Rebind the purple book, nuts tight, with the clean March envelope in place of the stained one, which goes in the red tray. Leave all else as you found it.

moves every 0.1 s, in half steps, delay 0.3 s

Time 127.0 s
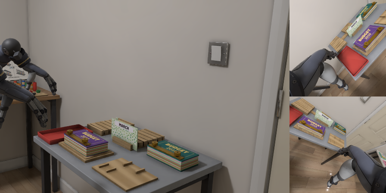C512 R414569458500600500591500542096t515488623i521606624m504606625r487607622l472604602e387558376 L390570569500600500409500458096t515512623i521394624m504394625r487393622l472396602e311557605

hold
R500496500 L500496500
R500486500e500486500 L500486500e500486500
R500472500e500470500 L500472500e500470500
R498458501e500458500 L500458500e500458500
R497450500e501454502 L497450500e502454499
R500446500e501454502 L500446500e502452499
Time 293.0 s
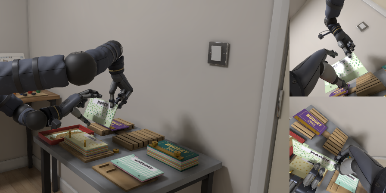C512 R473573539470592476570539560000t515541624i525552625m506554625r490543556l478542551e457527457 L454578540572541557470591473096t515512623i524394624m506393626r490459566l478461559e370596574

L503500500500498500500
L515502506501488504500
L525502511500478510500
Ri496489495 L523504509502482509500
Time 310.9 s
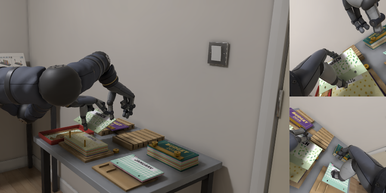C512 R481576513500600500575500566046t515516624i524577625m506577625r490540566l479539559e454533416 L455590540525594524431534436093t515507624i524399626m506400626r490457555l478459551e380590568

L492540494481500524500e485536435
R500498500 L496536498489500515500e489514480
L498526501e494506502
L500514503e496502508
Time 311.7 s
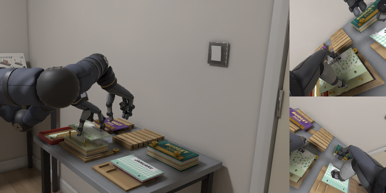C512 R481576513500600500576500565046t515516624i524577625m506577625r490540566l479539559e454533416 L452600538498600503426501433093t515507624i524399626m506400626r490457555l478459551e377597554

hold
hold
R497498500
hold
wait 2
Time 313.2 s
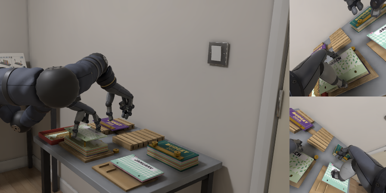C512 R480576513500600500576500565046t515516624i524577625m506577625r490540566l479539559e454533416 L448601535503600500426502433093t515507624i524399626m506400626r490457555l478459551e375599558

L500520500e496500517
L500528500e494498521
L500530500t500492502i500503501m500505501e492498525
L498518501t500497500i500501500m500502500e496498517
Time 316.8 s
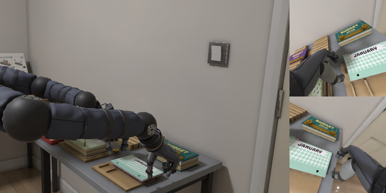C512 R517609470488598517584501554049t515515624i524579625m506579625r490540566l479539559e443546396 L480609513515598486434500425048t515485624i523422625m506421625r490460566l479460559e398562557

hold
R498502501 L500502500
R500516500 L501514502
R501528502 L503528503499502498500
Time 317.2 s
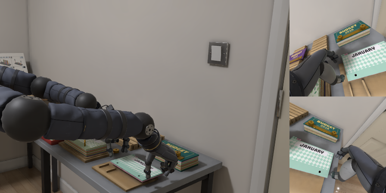C512 R516609471488598518584500553050t515515624i524579625m506579625r490540566l479539559e443546396 L481610512515598487434500425050t515486624i523421625m506421625r490460566l478461560e398561555

R503526503498500501500 L503526503
R499512506 L503514500
R492502509 L505502491
R488498510 L507498486
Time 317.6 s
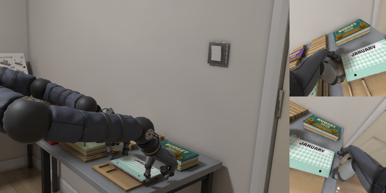C512 R516614471488598517585501553050t515515624i524579625m506579625r490540566l479539559e444547397 L482614512516598486433500426050t515486624i523420625m506421625r490460566l478461560e397564555

R491498508 L505498491
hold
R497498505 Lt503500500
R497496505 L500494497
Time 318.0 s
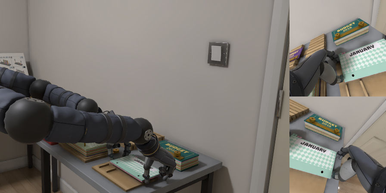C512 R515614472488598517585501553049t513515624i523579625m506579625r490540566l479539559e444547397 L483614511516598486433500425050t513485624i523420625m506421625r490460566l478461560e398564553

R498490504t503499500 L502490496t504501501i501501500
R498488504t503499500 L502486496t505501501i502501500
R497490505t504499501
Ri501501500 Lt505500500
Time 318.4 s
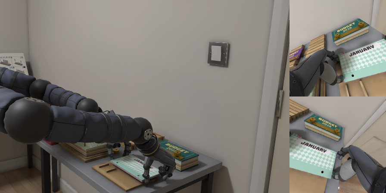C512 R515614472488598517585501553049t513515624i523579625m506579625r490540566l479539559e444547397 L483614511516598486433500425050t513485624i523420625m506421625r490460566l478461560e398564553

Lt505500500
Rt505499500 Lt506500500
R497494505 L499492496
R497466505i502500500 L499466496
R492436509t505498501i502500501 L499436498e510458510
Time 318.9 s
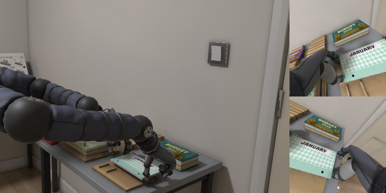C512 R515612472488598517585501553050t513515625i523580625m506579625r490540566l479539559e444547397 L483612511516598486433500425050t513486624i524421625m506421625r490460566l478461560e398563553

R478420523t506498501 L483420511t506501500e508440535
R461422540 L465420529e498438564
R440448562t506498500 L444446551498500501500e485456585
R423476579501498502500i501500500 L430476569e469476601
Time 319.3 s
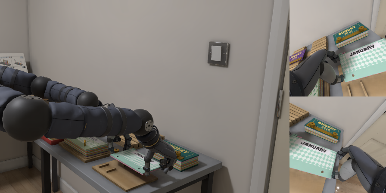C512 R515606472488598517585501553050t514515624i524580625m506579625r490540566l479539559e443545396 L483606511515598486433500425050t514486624i524421625m506421625r490460566l478461560e399559555

R416492587 L422492575e459494601
R415496588t506498500i501500499 L420496576e451502598
R414496587500498503500i501500499 L419496575498498501500t507500501i500500501e444504593
R414496587e526496541 L419496575e439502587
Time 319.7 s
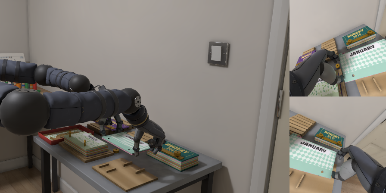C512 R504595483488598517585501553050t514514625i524579626m506579625r490540566l479539559e443542396 L472595522515598486434500425050t514486624i524421625m506421625r490460566l478461560e396550572

R415496586e528494547 L422496575e434502580
R415496586500498500500t507499500 L422496575t507500500e426498580
R414498584 L422496575498500501500i501500499e421496573
R418500580 L425498570e420500563
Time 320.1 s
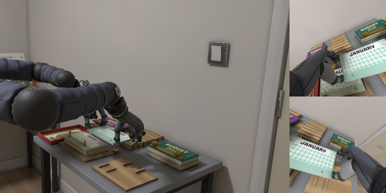C512 R485594502487598516584502554050t514514624i524579625m506579625r490540566l479539559e449541404 L452594540515598486434499425050t514486625i524421626m506421625r490460566l478461560e380550597

R436512563 L444512551e434506546
R456524541i500500501 L464524532t508501500
R477528519 L483526511
R491520508 L497518500
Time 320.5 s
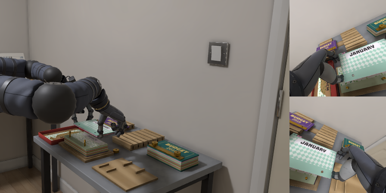C512 R469594518488598516584502555050t515514624i524579625m506579625r490540566l479539559e454542417 L436594556515598486434499425050t514485625i524421625m506421625r490460566l478461560e363551611

R495510504t507498500
L502502496
R494500505i500500499
hold
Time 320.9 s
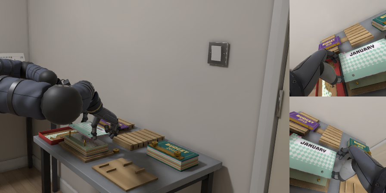C512 R466599521487598516584502555050t515514624i524579626m506579625r490540566l479539559e455544419 L433599560514598486434498425050t515486624i524420625m506421625r490460566l478461560e360553612

R493500501 L499500493
R482498491 L489500483
R472498484i501501500 L480500475i499500500
R477502488 L483500480
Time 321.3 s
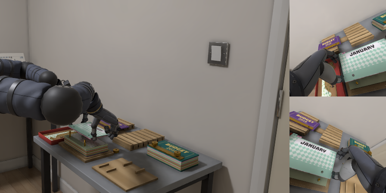C512 R466599521487598516584502555050t515514624i523579625m506579625r490540566l479539559e455544419 L433599560514598486434498425050t515486624i524421625m506421625r490460566l478461560e360553612

R487506497 L495504488
R494508502t507499501 L502508496
R495508504 L503508497i501501500
R495508504i500500501 L502506496
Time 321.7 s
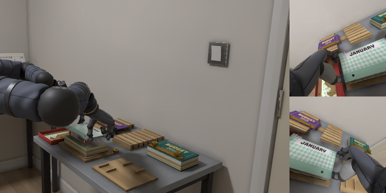C512 R463599518488598516584502555051t515514624i524579625m506579625r490540566l479539559e454544416 L430599557514598486434499425050t515486624i523420625m506421625r490460566l478461560e360554612

R495508504t507499500 L502508496
R494512505 L502512496
R494518505 L502516496
R495524504 L500522497e500510497
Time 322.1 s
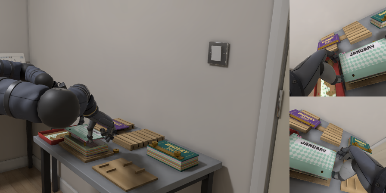C512 R463601518487598516584502555050t515514625i524580625m506579625r490540566l479539559e454545416 L430601557514598486434498425050t515486624i524421625m506421625r490460566l478461560e360555612

R497526503 L500526497e500510497
R497518503 L500518497t507501500i500500501e500504500
hold
Ri501500499 L503502497
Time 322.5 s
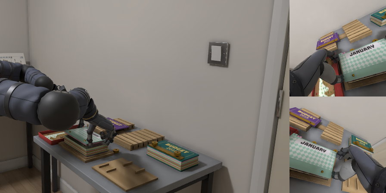C512 R462605518487598516584502555050t515514624i523579626m506579625r490540566l479539559e454547416 L429605557514598485434498425050t515486624i524421625m506421625r490460566l478461560e360557611

hold
R497508503t506499500 L502502499
R503508495i500501500 L494502505i500500499
R511506485t505499500 L487502513
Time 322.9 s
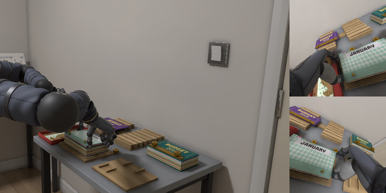C512 R463606518487598516584502555050t516514624i524579626m506579625r490540566l479539559e454547416 L429607557514598485434499425050t515486624i524421626m506421625r490460566l478461560e360557612

R513504484 L487500516
R511498488t498500500 L490494513t499500500
R505474496t495501500 L495472509t495499500
R505452509t495503500i500498500m500498500 L499450514t494497500i500502500m500502500
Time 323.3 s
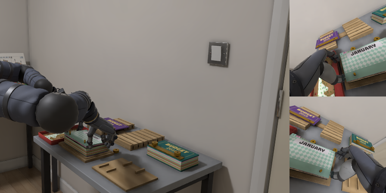C512 R464607517487598516583502555051t521513624i524580625m506579625r490540566l479539559e453547415 L428607558515598485434498425051t520487624i524421625m506421625r490460566l478461560e358557613

R510450541t497514499i499493500m500494499r500500499l500500499e516474538 L509450542t497488499i500506500m500506499r500500499l500500499
R517464571t498502500i500498500m500498500r500499500l500501500 L517466574t498498500i500502500m500502500l501500500
R523482597500502500500t500517497i499491499m500492498r500500499l500501499 L524484602e440478528
R527494608t500495500i500502500m500502501r500500501l500500501 L526496610500502497500i500498500e441482523
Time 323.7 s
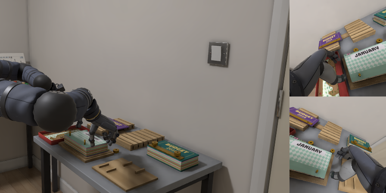C512 R466600517487598516584502555048t516515624i524579625m506578625r490540566l479539559e454544416 L427600562515598485434499425048t516485624i524422625m506422625r490460566l478461560e354552616

R525500609502502499500 L526500610m500499500
R527500608 L525500609
R527500608502502499500 L526498610
R528500609 L526500613
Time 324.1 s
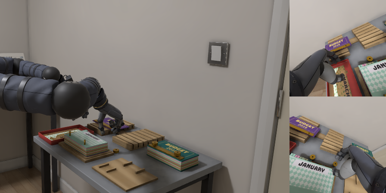C512 R471597538487598516584502554036t515524623i523574625m506574625r490540566l479539559e459543438 L432597583515598485433499425045t515483624i524423625m506423625r490460566l479461560e342549620

R528502609502502499500e484502609 L525500612502502499500
R527502608e475500608 L525502609
R524506602502502496500 L526504603
R523518587 L523514590
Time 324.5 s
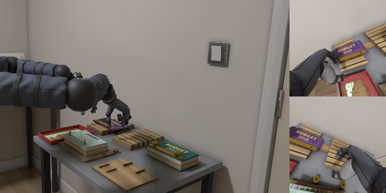C512 R476597561487598517585502553045t515517624i524577625m506577625r490540566l479539560e457544461 L438597607515598485433499426045t515483624i524423625m506423625r490460566l479461560e337548622

R516542557502502499500 L514540558e510510497
R507560528t500497500i500502500m500502500 L508560525t500502500i500498500m500498500e507516496
R497550513 L509548498
R490524513 L513524484i500498500
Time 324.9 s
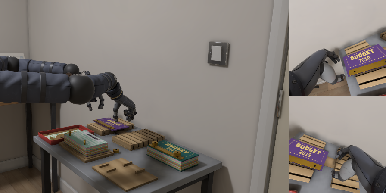C512 R481600581488598517585501553045t515517624i524577625m506577625r490540566l479539560e450547481 L443599628515598485433499426045t515483624i524423625m506423625r490460566l479461560e338549621

R492506509 L510506487t500501500
hold
hold
L499500498
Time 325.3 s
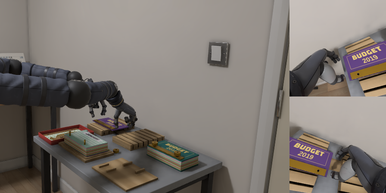C512 R480608585488598518585501552050t515514624i524579625m506579625r490540566l479539560e448551485 L445608628515598485432500426049t515485624i524421625m506421625r490460566l479461560e341552621

hold
hold
R502516499 L501514502
R502528499 L501528502
R500526500 L502526499
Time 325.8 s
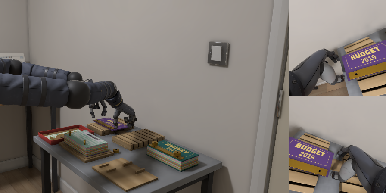C512 R480608585489598518585500552050t515514624i524579625m506579625r490540566l479539560e448551484 L445608627515598486433500426049t515485624i524421625m506421625r490460566l479461560e340552621

R500514503 L503512497
R494504505500500497500 L505502493
R489500509 L507500489
R487498513 L509500485
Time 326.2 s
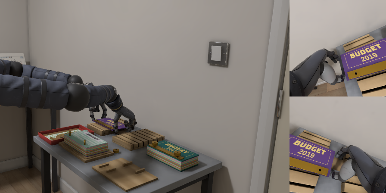C512 R481613585488598518585501552050t515514624i524579625m506579625r490540566l479539560e447554485 L446613628515598486433500426049t515485624i524421625m506421625r490460566l479461560e341553620

R487498513 L509500485
R488498510t502500501 L507500486
R489498509t504500501 L507498489t504501500
R489496509501498502500t505499501 L507498489
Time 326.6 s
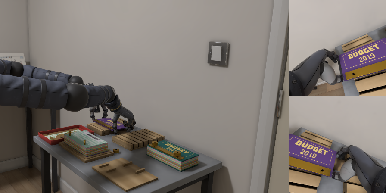C512 R479613586490598517586499552050t512515624i523579625m506579625r490540566l479539560e446554487 L447613626515598486433500426049t512485624i523421625m506421625r490460566l479461560e342554620

R491494508t506499501i502500501 L507496489t506502500i502501500
R491490508t507499501i503500501 L507490489t506502501
R489486509t508499501 L507486489t507502501i503501501
R489488509t508499500i503500500 L507488489t508502501
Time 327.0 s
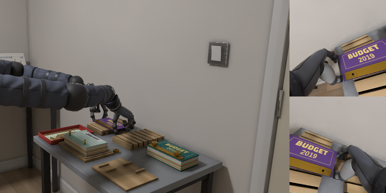C512 R479612587490598517586500552049t511515624i522579625m506579625r490540566l479539560e446554487 L447613626515598486433500426049t512485624i522420625m506421625r490460566l479461560e343554620

Rt509498500
Lt508502501
Rt509498500 Lt508502500
R486492509t510498500e499490506 L507492486t509502500i503500499
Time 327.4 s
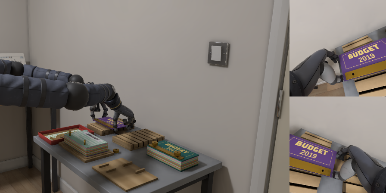C512 R479611586490598517586500551049t512515624i523580626m506579625r490540566l479539560e446553487 L447611626515598487433500425049t513485624i523421626m506421625r490460566l479461560e342553620

R486472509i502499499 L507472486
R486448509t510498500 L507448486t509502500
R486430501t511498500 L506428479t510502500
R482424491t511499500i502500500 L502422467e501466504
R478442464 L498440442t510503500e500474503
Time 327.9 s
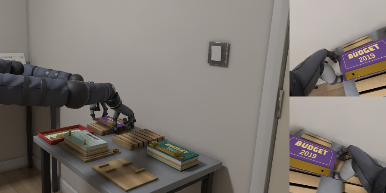C512 R480608586490598517586500551050t513514624i524579625m506579625r490540566l479539560e447550486 L447608626515598486433500425049t513485624i524421625m506421625r490460566l479461560e342551620

R473466439i502501501 L492466415e503488500
R469484419t511499501 L489484395t511503501e509494498
R466494409t512499501 L485492385
R465496404e525492404 L484494381i501501501
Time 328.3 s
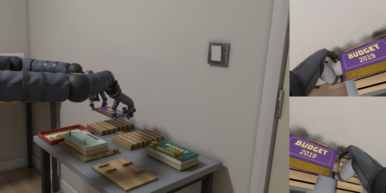C512 R478595580491598517586499552050t514514624i524579625m506579625r490540566l479539560e453544475 L445595620515598486433500425050t514485624i524421625m506421625r490460566l479461560e341547621

R465496404e516490404 L484496381
R465496404501498504500t513498500e511494403 L484496381t511502500
R465496404i501500500e503496407 L483496379t512502500
R464500403e497502402 L483498379i502500500
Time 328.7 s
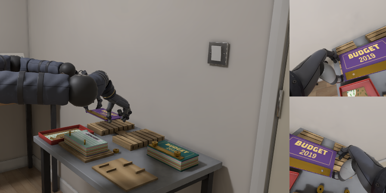C512 R474594559491598518586499552050t513515625i524579626m506579625r490540566l479539560e459542453 L441594599515598487433500425050t514486625i524421625m506421625r490460566l479461560e343547620

R466494406e490496407 L486492382
R466500411t514498500e486498411 L484498389t513502500
R469500425 L485500401
R475512451t515498499 L493510428
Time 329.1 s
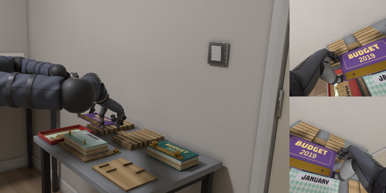C512 R469594536490598517586500552050t513515625i524579626m506579625r490540566l479539560e458542431 L436594576515598487433500426050t514486625i524421626m506421625r490460566l479461560e352548617

R480524475 L499524452497502500500t513503499i502500499
R485526497 L504524473t514503499
R486518509 L506518485
R488508510t516498500 L505508488
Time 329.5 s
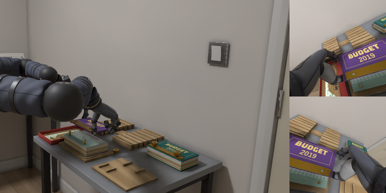C512 R465596521490598517586500552050t513514624i524579626m506579625r490540566l479539560e455543418 L433596560515598487433500426050t514485624i524421626m506421625r490460566l479461560e360551613

Ri502500499
Lt515503501
R488498510t517499500 Li502500501
L504496486
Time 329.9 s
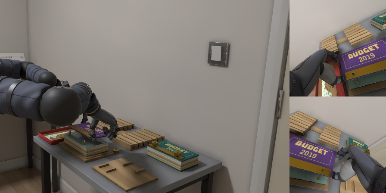C512 R465599520489598517585500552050t514514624i524579626m506579625r490540566l479539560e455544418 L433599560514598487433500426050t514486623i524421625m506421625r490460566l479461560e360552612

R477498503501498502500i502500501 L493498479e509494495
R464498494t517499500 L482500468497498497500t515503500
R466502494502498499500t518499500 L486502470
R478504502 L495504478t516503500
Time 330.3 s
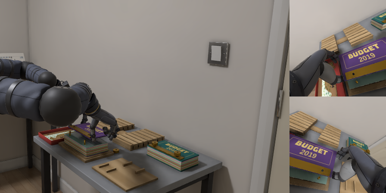C512 R465599520489598517585500552050t514514624i524579625m506579625r490540566l479539560e454544417 L432599559514598487433500426050t514485624i524420626m506421625r490460566l479461560e360552612

R486506511501498502500t518498500 L504506486
R487506513i501500500 L507506489
R486506511 L507506489
R488508510 L507504486t516503499
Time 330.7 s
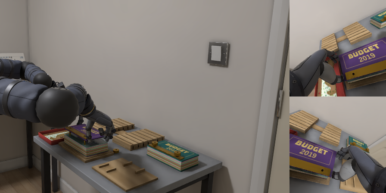C512 R462600517491598517585499553050t514515624i524579625m506579625r490540566l479539560e454544415 L429600556515598487434500425050t514486624i524421626m506421625r490460566l479461560e361553612

R488510510503500503500 L507506486
R488512510t518499500 L507510486
R486514511 L505514488t517503500
R486518511 L505516488i502501499
